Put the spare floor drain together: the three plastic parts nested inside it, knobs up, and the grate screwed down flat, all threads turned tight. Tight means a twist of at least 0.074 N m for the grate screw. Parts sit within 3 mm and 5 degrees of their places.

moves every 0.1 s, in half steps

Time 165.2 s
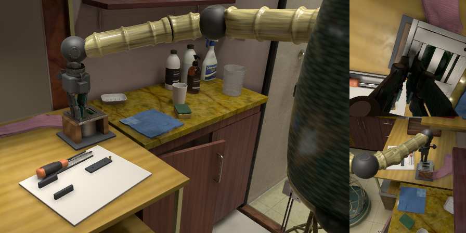C525 R421629517499600501577500564008e537545539

R512498508500602500500
R513498504501602499500
R513498501501602499500
R513498501500600500500
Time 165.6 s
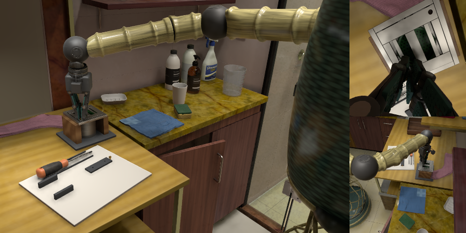C525 R424629518500600502600500494008e538545540

R513498498500600500500e507506507
R513498495500602500500e507506507
R510498493500602500500e504504504
R508498491500602500500e503504503
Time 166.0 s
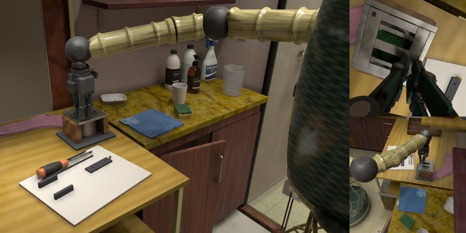C525 R426629517501600501569500427008e540546542

R507498490500602500500e501504501
R505498488500602500500e501502501
R502498489500600500500e499504499
R500498489500600500500e497506497
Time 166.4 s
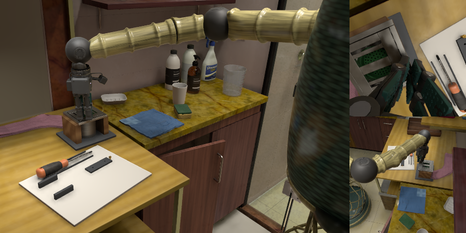C525 R427629514502600500500500400008e540546542

R497498489500602500500e496506496
R494498489500602500500e498506496
R493498490500602500500e493506493
R490498491501602501500e497504494
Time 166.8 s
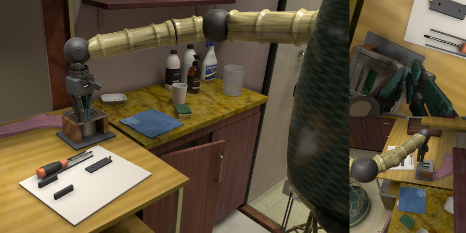C525 R426629512502600498432500427008e539548541

R490498493501602501500
R487498496500602500500
R486498498500606500500
R486498501501606501500
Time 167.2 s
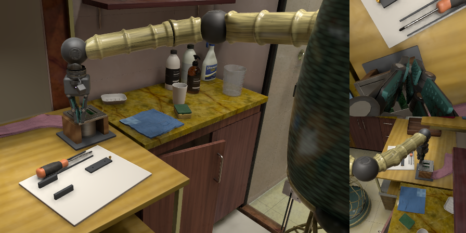C525 R423629511501600498400501495008e538548539

R486498503501606501500e497508494
R486498506501604501500
R489498509501598501500
R493498507501578501500
